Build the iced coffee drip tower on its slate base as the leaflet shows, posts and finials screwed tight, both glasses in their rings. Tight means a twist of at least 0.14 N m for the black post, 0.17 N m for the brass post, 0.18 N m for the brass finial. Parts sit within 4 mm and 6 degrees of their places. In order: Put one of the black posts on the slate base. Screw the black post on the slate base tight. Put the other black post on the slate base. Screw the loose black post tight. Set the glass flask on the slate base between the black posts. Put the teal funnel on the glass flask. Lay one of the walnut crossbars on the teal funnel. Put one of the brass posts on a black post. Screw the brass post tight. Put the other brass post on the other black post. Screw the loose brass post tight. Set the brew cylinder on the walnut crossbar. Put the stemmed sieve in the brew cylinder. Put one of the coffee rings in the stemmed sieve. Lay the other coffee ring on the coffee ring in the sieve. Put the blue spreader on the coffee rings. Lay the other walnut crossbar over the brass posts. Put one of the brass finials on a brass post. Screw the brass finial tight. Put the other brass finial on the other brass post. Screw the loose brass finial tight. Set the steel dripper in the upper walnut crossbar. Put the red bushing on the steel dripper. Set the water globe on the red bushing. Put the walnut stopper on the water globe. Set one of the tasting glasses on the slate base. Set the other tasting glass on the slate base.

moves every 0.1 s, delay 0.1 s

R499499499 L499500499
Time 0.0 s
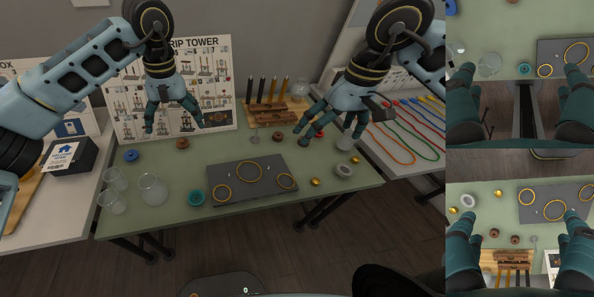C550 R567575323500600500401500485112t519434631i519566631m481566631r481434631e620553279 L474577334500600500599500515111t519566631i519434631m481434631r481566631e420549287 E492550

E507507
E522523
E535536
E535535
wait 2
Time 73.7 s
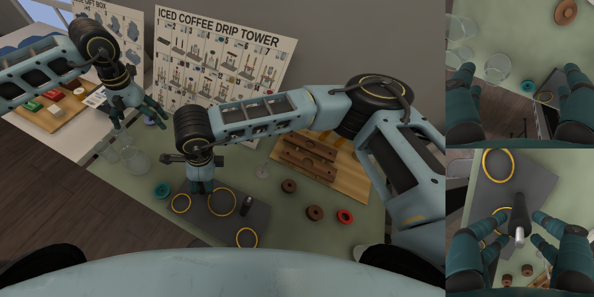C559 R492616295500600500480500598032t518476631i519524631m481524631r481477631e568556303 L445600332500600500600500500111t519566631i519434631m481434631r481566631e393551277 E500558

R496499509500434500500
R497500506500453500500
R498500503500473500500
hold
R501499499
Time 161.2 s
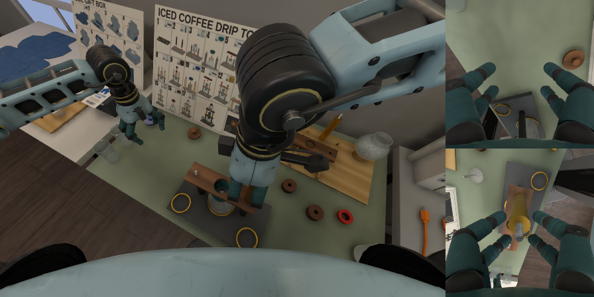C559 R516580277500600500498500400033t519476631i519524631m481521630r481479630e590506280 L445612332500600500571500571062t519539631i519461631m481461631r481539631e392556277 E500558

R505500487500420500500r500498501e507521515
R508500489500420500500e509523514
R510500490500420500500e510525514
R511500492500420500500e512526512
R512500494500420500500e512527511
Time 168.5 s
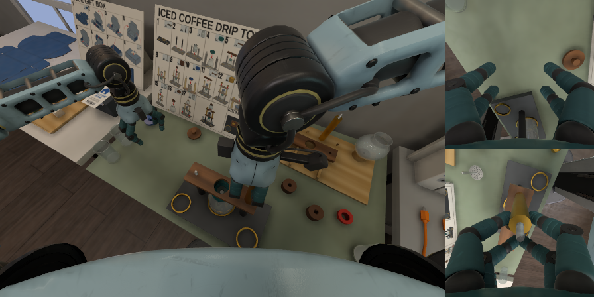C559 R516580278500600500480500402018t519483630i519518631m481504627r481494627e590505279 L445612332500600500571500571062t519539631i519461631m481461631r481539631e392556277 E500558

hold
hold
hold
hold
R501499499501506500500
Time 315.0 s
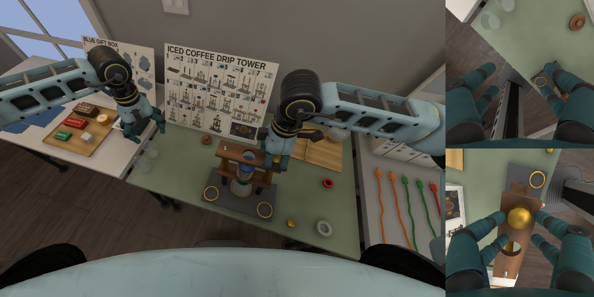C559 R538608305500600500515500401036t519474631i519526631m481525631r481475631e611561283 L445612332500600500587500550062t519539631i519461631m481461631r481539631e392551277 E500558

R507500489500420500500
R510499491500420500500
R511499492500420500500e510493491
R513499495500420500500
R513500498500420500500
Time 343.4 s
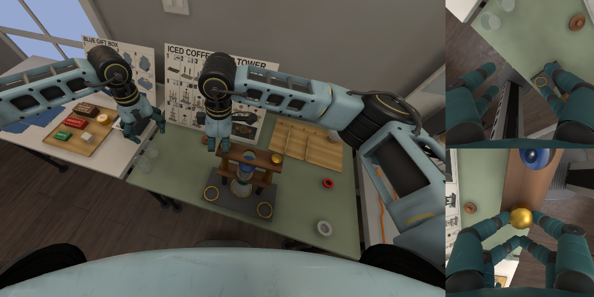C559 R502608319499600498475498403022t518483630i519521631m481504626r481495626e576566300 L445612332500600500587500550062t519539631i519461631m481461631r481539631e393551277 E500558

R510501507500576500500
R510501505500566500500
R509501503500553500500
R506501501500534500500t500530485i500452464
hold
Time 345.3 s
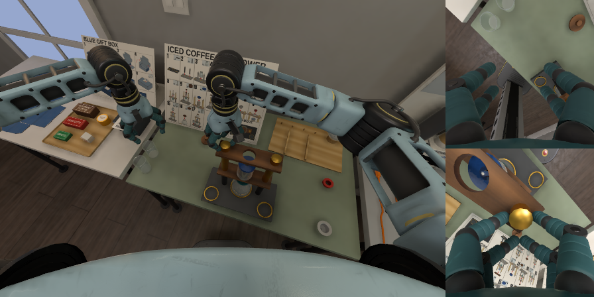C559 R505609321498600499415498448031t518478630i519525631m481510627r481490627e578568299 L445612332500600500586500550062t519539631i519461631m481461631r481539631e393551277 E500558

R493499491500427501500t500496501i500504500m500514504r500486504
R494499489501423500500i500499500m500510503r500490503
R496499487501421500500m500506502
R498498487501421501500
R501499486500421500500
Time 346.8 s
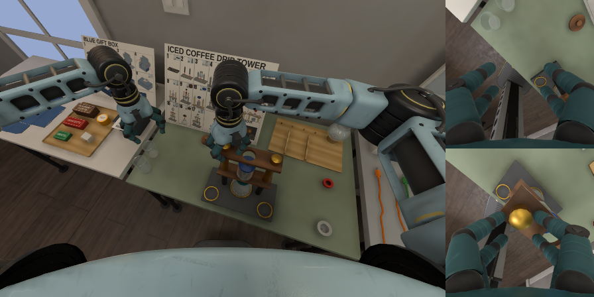C559 R509608313500600500580500561036t518474631i519526631m481526631r481474631e584559299 L445612332500600500586500550062t519539631i519461631m481461631r481539631e393551277 E500558

R509500509500420501500
R506499510500421501500
R504499511500421501500
R500499512500421500500
R498499511500423500500
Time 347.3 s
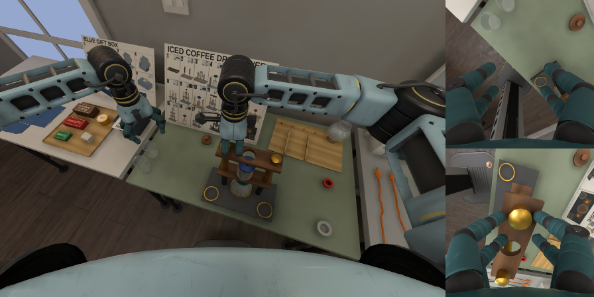C559 R511608318500600500482500598036t518474631i519526631m481526631r481474631e585557299 L445612332500600500587500550062t519539631i519461631m481461631r481539631e393551277 E500558

R497499509500433500500
R497499506500447501500
R498499503501466501500
hold
hold
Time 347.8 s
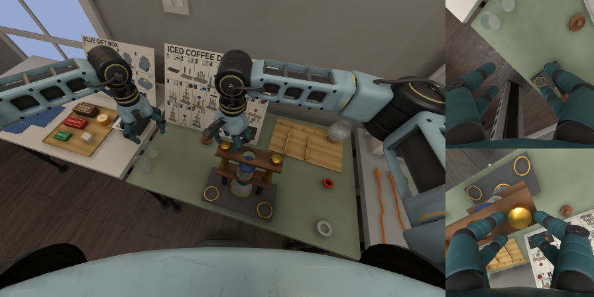C559 R510608321500600499424500565036t518474631i519526631m481526631r481474631e584556300 L445612332500600500587500550062t519539631i519461631m481461631r481539631e393551277 E500558

hold
R501500499500500500500
hold
Rt500512500i500488500m500489500r500511500
R501499499500500499500m500488500
Rt500504499i500494499m500495499r500505499
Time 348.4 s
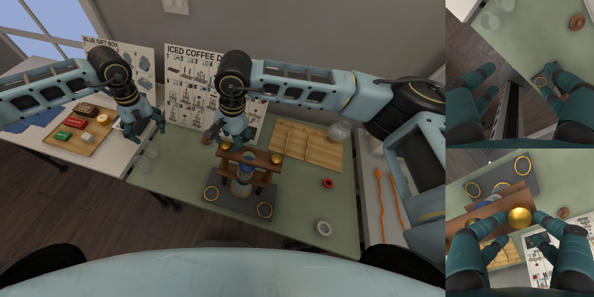C559 R510608321499600500422500563027t518479632i519522632m481522631r481478631e584556300 L445612332500600500586500550062t519539631i519461631m481461631r481539631e393551277 E500558

Rt500512494i500479491m500483493r500517493
R502500499500508500500t500524487i500462478m500469481r500531481
R503500497500521500500t500531483i500455468m500462473r500538473
R505499494500540500500m500473480r500527480
R506499491500558500500t501532482i500454467m500472479r500528479
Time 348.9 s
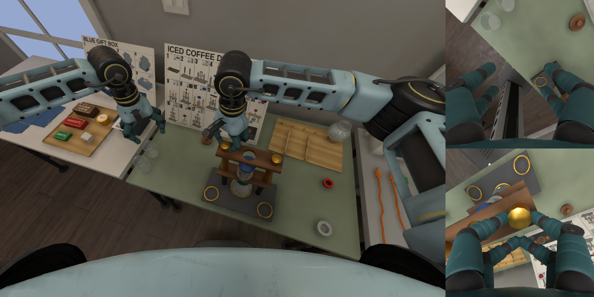C559 R510609320500600500435500576022t518481630i519519631m481505625r481495625e584557300 L445612332500600500587500550062t519539631i519461631m481461631r481539631e393551277 E500558

R505499488500571500500
R503499487500577500500
R501499486500579500500
R498499487500580500500
R495499488500580500500
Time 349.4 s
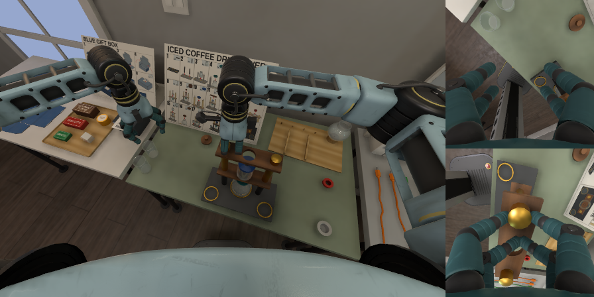C559 R511609316500600500531500595022t519481630i519519631m481505625r481495625e586558299 L445612332500600500587500550062t519539631i519461631m481461631r481539631e392551277 E500558

R492499489500581500500
R491499491500580500500
R489499494500581500500
R488499497500580500500
R488499499500580500500
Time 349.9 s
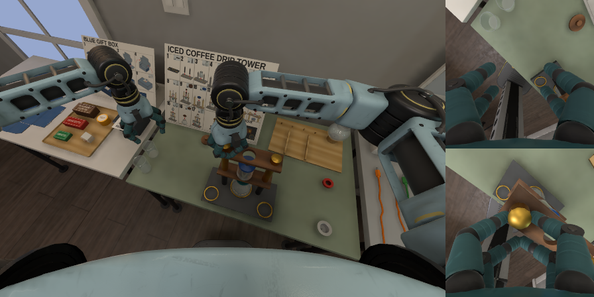C559 R507609313500600500599500514022t519481630i519519631m481505625r481495625e582560300 L445612332500600500587500550062t519539631i519461631m481461631r481539631e393551277 E500558

R489499502500580500500
R490499505501581500500
R491499507501581499500
R493499509501580499500
R496499511501580500500
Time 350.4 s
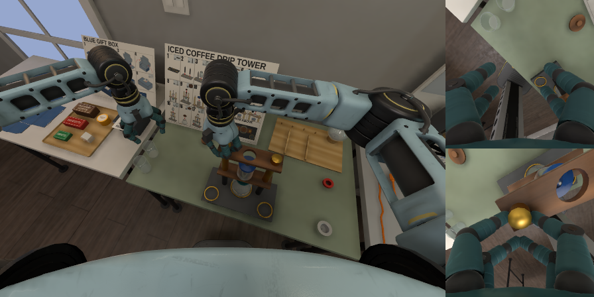C559 R503609315501600499556499417022t519481630i519519631m481505625r481495625e578563301 L445612332500600500586500550062t519539631i519461631m481461631r481539631e393551277 E500558

R499499512501580500500
R501499512501580500500
R504499511501580500500t499531483i501454467
R507499510501580500500
R509499509501580499500e505500499
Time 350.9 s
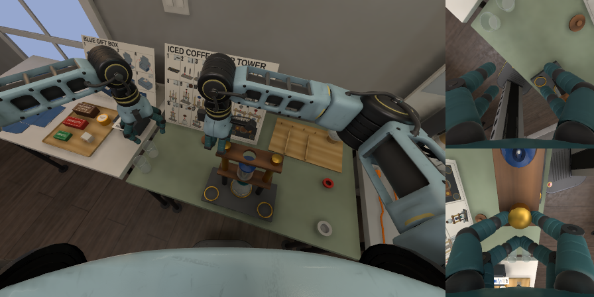C559 R503609319500600500460500408022t518481630i519519631m481505625r481495625e576564300 L445612332500600500587500550062t519539631i519461631m481461631r481539631e393551277 E500558

R510499507500575499500e506499499
R510499504500565499500e506498499
R508499502500547500500
R505498501501528500500
R503498500
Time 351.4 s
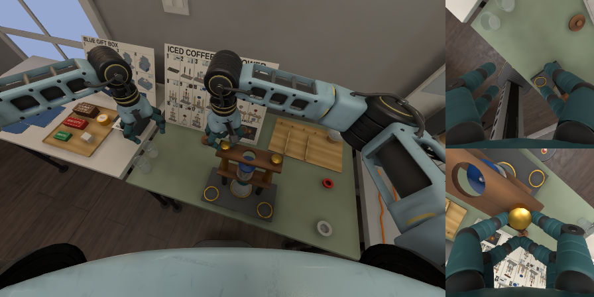C559 R506609322500600500403500478022t518481630i519519631m481505625r481495625e578565300 L445613332500600500587500550062t519539631i519461631m481461631r481539631e393551277 E500558

hold
hold
hold
R501499499499498500500t501524489i501462478m500478486r500522486
R500499499499494500500t500509497i500486495m500492496r500508496
R497499497500477500500t500499500i500501500m500501500r500499500
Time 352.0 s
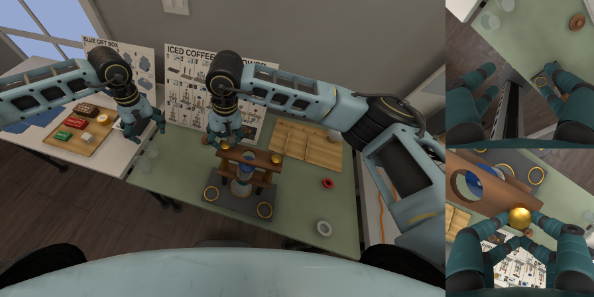C559 R506609322500600500402500480022t518481630i519519631m481505625r481495625e579565300 L445613332500600500587500550062t519539631i519461631m481461631r481539631e393551277 E500558

R495499496500457500500t500497500i500503500m500503500r500497500
R492499493500439500500t500495500i500504500m500504500r500496500
R492499492500428500500t500493500i500505500m500512503r500488503
R493499489500423500500m500514504r500485504
R496499487500420500500t501499501i500502500m500514504r500486504
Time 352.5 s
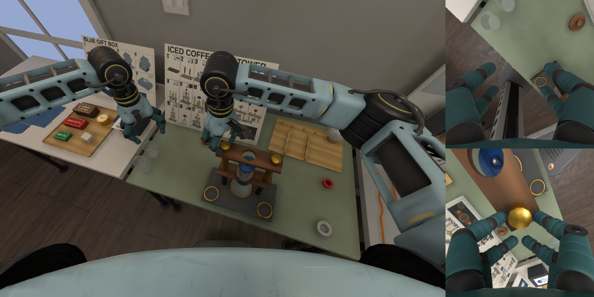C559 R503609320500600500436500423035t518474630i519525631m481513627r481487627e577563300 L445613332500600500587500550062t519539631i519461631m481461631r481539631e393551277 E500558

R498499486500420500500m500510503r500490503
R501499486500420501500
R504500487499420501500
R506500487499420501500
R509499489500420500500m500501500r500499500
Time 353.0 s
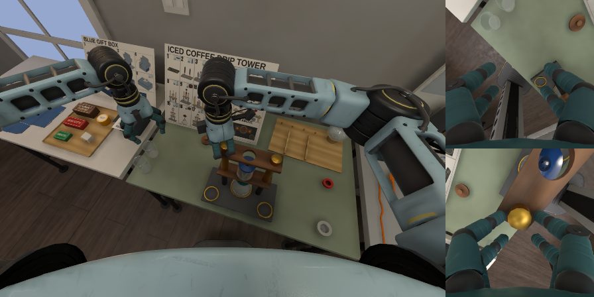C559 R503609315500600500540500409036t519474631i519526631m481525631r481475631e577561301 L445613332500600500587500550062t519539631i519461631m481461631r481539631e393551277 E500558

R510499491500420500500
R512499493500420500500
R513500496499420500500
R514500499499420501500
R514499502499420501500
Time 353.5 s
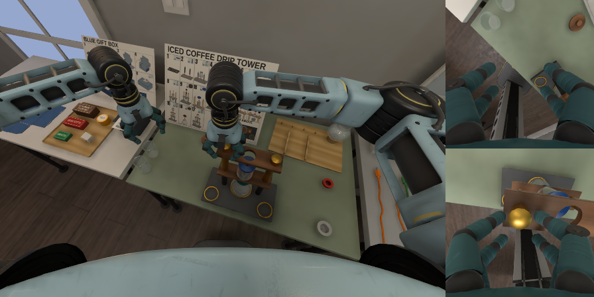C559 R507609313500600500600500507036t519474631i519526631m481526631r481474631e582559300 L445613332500600500587500550062t519539631i519461631m481461631r481539631e393551277 E500558

R513499504500420501500
R511499506500420500500
R509500508500420500500
R507500510500420500500
R504500511500420501500
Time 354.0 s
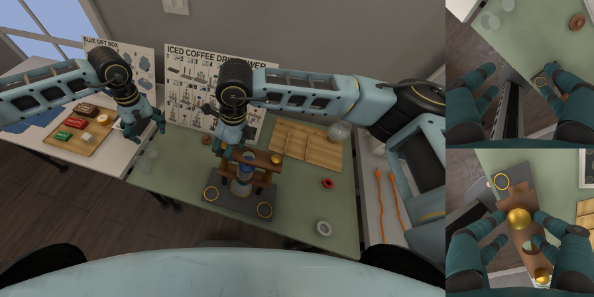C559 R511609315500600500538500593036t519474631i519526631m481526631r481474631e585557299 L445613332500600500586500550062t519539631i519461631m481461631r481539631e393551277 E500558

R502499511500421501500
R499499511500424500500
R497499509500432500500
R497500506500452500500
hold
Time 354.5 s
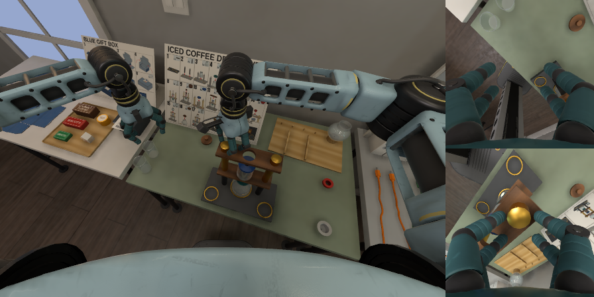C559 R511609320500600500443501582036t519474631i519526631m481526631r481474631e584556300 L445613332500600500587500550062t519539631i519461631m481461631r481539631e393551277 E500558

R500500500500490500500
R501499499
hold
hold
Rt500512500i500488500m500488500r500512500
R502499498501500501500t500508498i500487497m500488497r500512497
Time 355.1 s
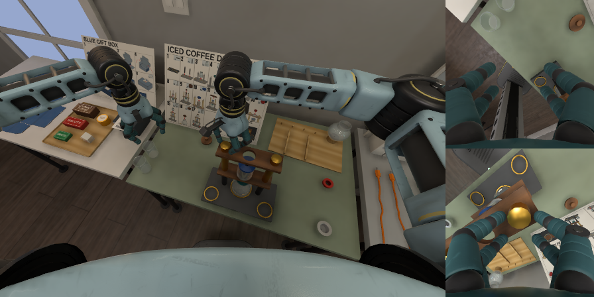C559 R510609320501600500436501577036t519474631i519526631m481526631r481474631e584555300 L445613332500600500587500550062t519539631i519461631m481461631r481539631e393551277 E500558

Rt500504500i500496500m500497500r500503500
R502499498500502501500t500500499m500496500r500504500
R502499497500512500500
R503499495500526500500
R504499492500545500500t500509497i500486495m500491496r500509496
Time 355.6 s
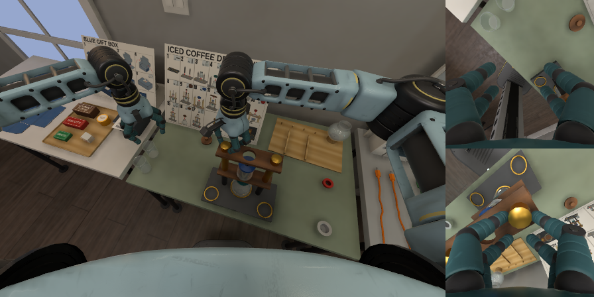C559 R511609320500600500439500579027t519479631i519522632m481516631r481484631e585555299 L445613332500600500587500550062t519539631i519461631m481461631r481539631e393551277 E500558

R504499489500561500500t500521492i500468485m500474486r500526486
R503500487500572500500t500531484i500455471m500462473r500538473
R501499487500577500500t500532483i500454468m500468475r500532475
R498499487500579500500t500532482m500470476r500530476
R495499488500579500500t500531483i500454467
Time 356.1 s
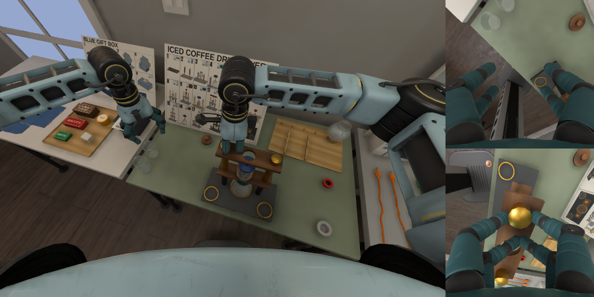C559 R511609316500600500524500597022t519481630i519520631m481505626r481495626e586557299 L445613332500600500587500550062t519539631i519461631m481461631r481539631e393551277 E500558

R493499489500579500500
R491499492500579500500
R490499494500579501500
R489499497500579501500
R489499499500579501500
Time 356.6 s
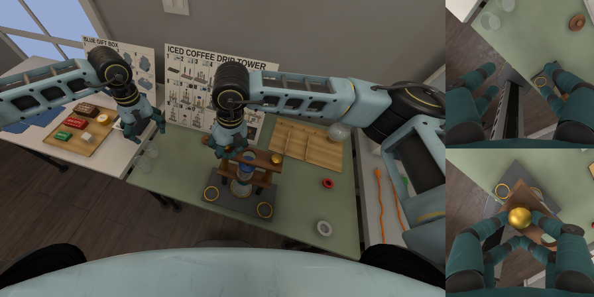C559 R508609312500600500597500523022t519481630i519519631m481505626r481495626e583559300 L445613332500600500587500550062t519539631i519461631m481461631r481539631e393551277 E500558

R489499502500578500500
R491499504500578500500
R492499506500578500500
R494499508501579500500
R496499510501579500500
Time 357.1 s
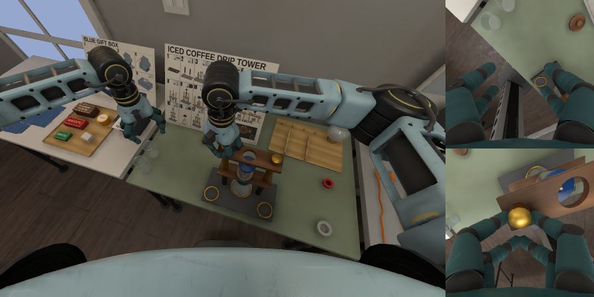C559 R504609314500600499574500432022t519481630i519519631m481505626r481495626e579561300 L445613332500600500586500550062t519539631i519461631m481461631r481539631e393551277 E500558

R499499511501579500500
R502499511500579500500
R504499511500579500500
R507499510500579500500
R509499509501579500500
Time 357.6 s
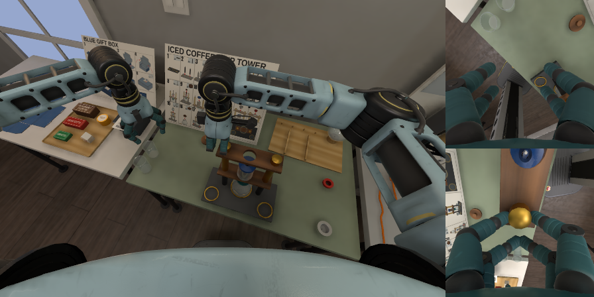C559 R503609319500600499463499407022t519481630i519519631m481505626r481495626e577563300 L446613332500600500587500550062t519539631i519461631m481461631r481539631e393551277 E500558

R511499507501576500500
R511499504500566499500
R509499502500552499500
R507499500500533500500
R504499499500517500500
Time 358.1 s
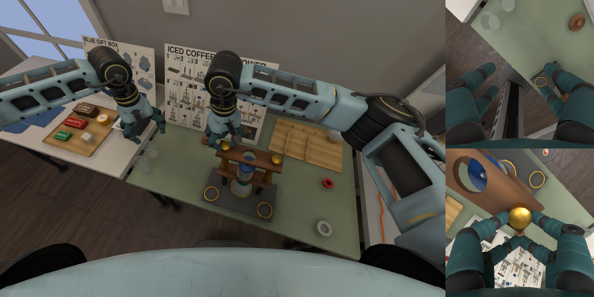C559 R506609322500600500403500474022t519481630i519519631m481505626r481495626e579565299 L445613332500600500587500550062t519539631i519461631m481461631r481539631e393551277 E500558

hold
hold
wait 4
R502498498
R503498497
hold
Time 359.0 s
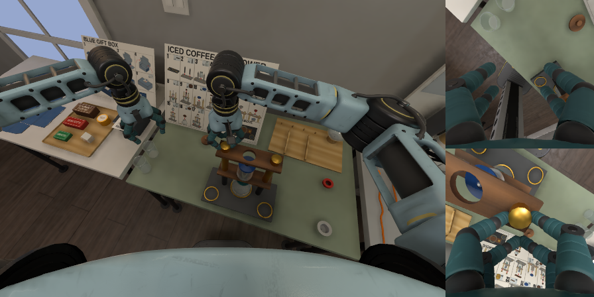C559 R506609322499600500401499483022t519481630i519520631m481505626r481495626e579566299 L445613332500600500587500550062t519539631i519461631m481461631r481539631e393551277 E500558

hold
hold
R502499498
R502499498500500500500
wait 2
R502499498500499500500t500527487i499459474m500473481r500526481
R502498498500495499500t500512496i500480492m500488493r500512493
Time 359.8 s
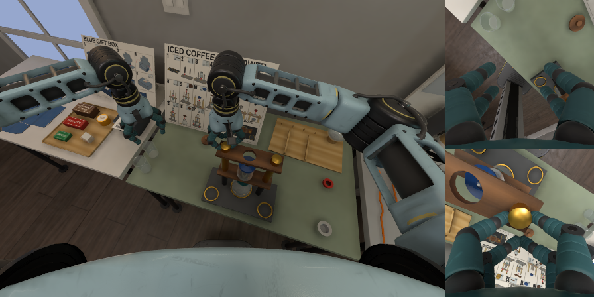C559 R506609321499600500401499483022t519481630i519520631m481505626r481495626e580566299 L445613332500600500586500550062t519539631i519461631m481461631r481539631e393551277 E500558

R500498497500481499500t500499500i500501500m500501500r500499500
R497498496500464499500t500497500i500503500m500504500r500496500
R494499493500445500500t500495500i500504500m500506500r500494500
R493499491500431500500t500492500i500504499m500514502r500486502
R493499490500424500500t500494501m500515504r500485504
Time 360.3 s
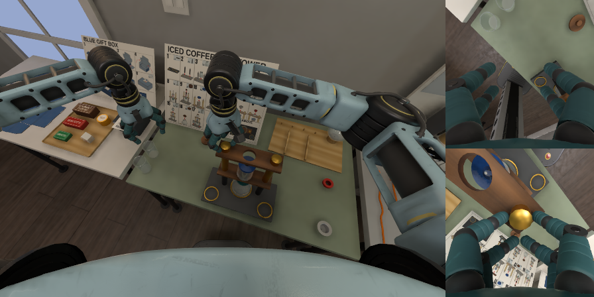C559 R504609320500600500422500437033t518476630i519525631m481512627r481488627e578564300 L445613332500600500587500550062t519539631i519461631m481461631r481539631e393551277 E500558

R494499489500421500500t500498501i500501500m500514504r500486504
R497500488500420500500
R499500487500420501500m500505501r500495501
R502499486500420501500
R505500486500420501500
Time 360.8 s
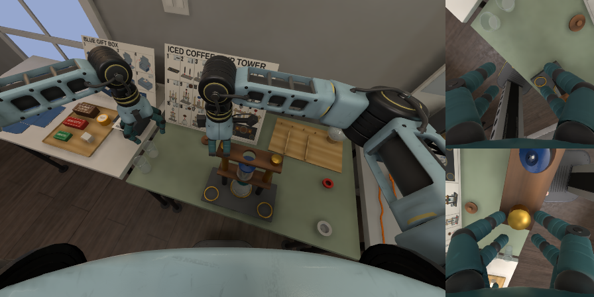C559 R503609316500600500521500402036t518474631i519526631m481525631r481475631e578561300 L445613332500600500587500550062t519539631i519461631m481461631r481539631e393551277 E500558

R508499488500420500500
R510499490500420500500
R512499493500420500500
R513500495500420500500
R514500497500420500500
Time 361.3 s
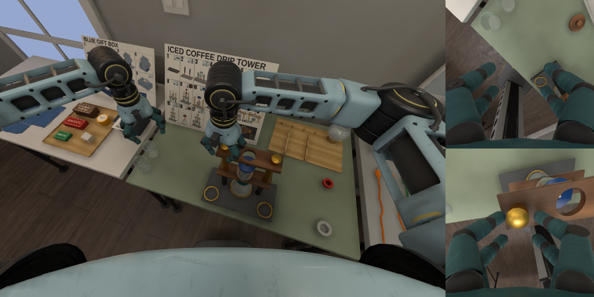C559 R506609312500600500597500476036t518474631i519526631m481526631r481474631e582559300 L445613332500600500587500550062t519539631i519461631m481461631r481539631e393551277 E500558

R514500500500420500500
R513499503500420500500
R512499506500420500500
R510499508500420500500
R508500509500420500500
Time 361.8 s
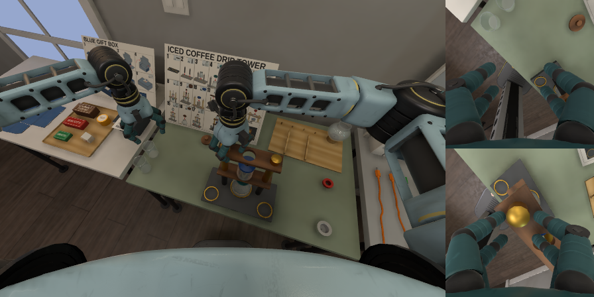C559 R511609314500600500565500576036t518474631i519526631m481526631r481474631e586557299 L445613332500600500586500550062t519539631i519461631m481461631r481539631e393551277 E500558

R505500510500420500500
R503500511500421500500
R500499510500428500500
R499499509500438500500
R499499505500459500500
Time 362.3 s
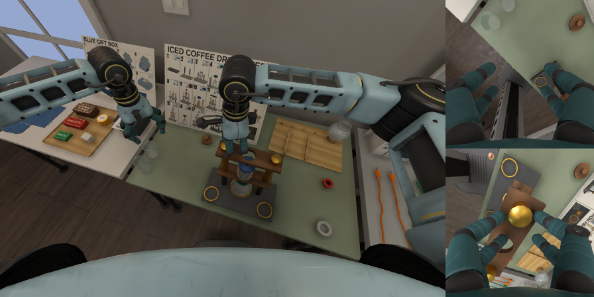C559 R512609318500600500467500594036t518474631i519526631m481526631r481474631e586556299 L445613332500600500587500550062t519539631i519461631m481461631r481539631e393551277 E500558

R500500502500478500500
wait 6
R500500499
hold
hold
hold
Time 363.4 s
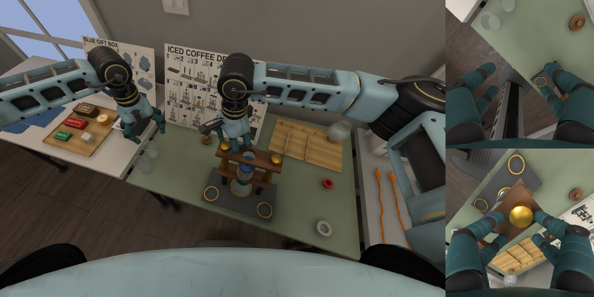C559 R511609319500600500449500586036t518474631i519526631m481526631r481474631e585556299 L445613332500600500586500550062t519539631i519461631m481461631r481539631e393551277 E500558

R500499499t500506500i500494500m500495500r500505500
R499499499500500501500t500512500i500488500m500489500r500511500
Rm500489500r500511500
R500500499500502501500t500505497i500489496m500491497r500509497
R501500497500515500500t500517491i500472485m500477488r500523488
R502500494500532500500t500527484i500458472m500465476r500534476
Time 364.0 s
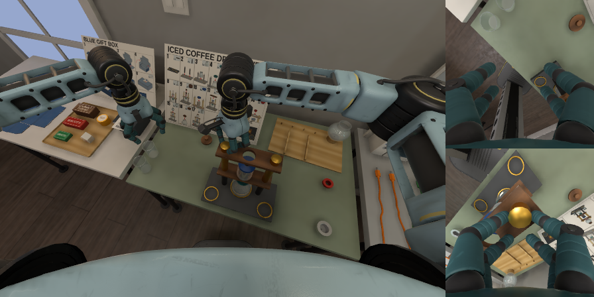C559 R511609319499600500450500587025t518480631i519521632m481514630r481486629e585556299 L445613332500600500587500550062t519539631i519461631m481461631r481539631e392551277 E500558

R503499490500552500500t500529484i500457470m500468477r500532477
R502498488500566500500t500532483i500455469m500473480r500527480
R500498487500575500500r500527481
R497498487499579500500
R494498487499580500500
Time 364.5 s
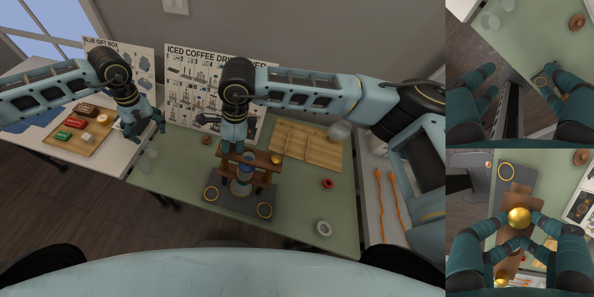C559 R511609316500600500525500597022t518481630i519519631m481505625r481495625e586557299 L445613332500600500587500550062t519539631i519461631m481461631r481539631e392551277 E500558

R492498489499580500500
R490498491500580500500
R489498494500580500500
R488498497500581500500
R488498500500581501500
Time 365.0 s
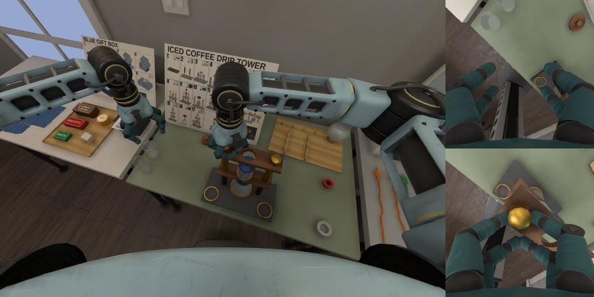C559 R508609312500600500598500520022t518481630i519519631m481505625r481496625e582559300 L445613332500600500587500550062t519539631i519461631m481461631r481539631e393551277 E500558

R488499502501580500500
R490499505501579500500
R492499506501571500500
R494498506500560501500
R497498504500539501500
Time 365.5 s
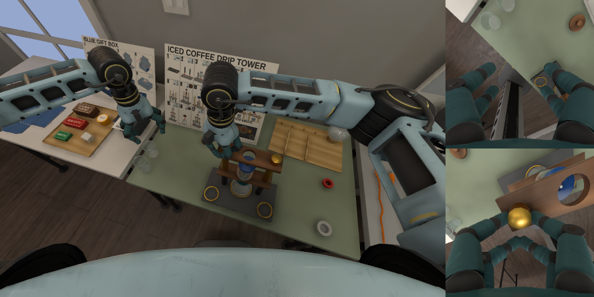C559 R503609314500600500565500424022t518481630i519519631m481505625r481496625e578561300 L445613332500600500587500550062t519539631i519461631m481461631r481539631e393551277 E500558

hold
R501498500501507500500
hold
hold
hold
